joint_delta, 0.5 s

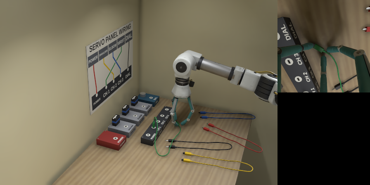R joints 84 71 -55 65 -104 100 48, 599 -590 779, 0 -1 -100, -53 85 -1, 32, tips 0 -36 199, 13 7 199, -14 7 200. Torso joints 168. Base. Camera 503 700 1587, 19 -87 -46, -97 -22 1

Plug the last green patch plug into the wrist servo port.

R492499499499502492520501t500500500i500500500m500500500 B500500500
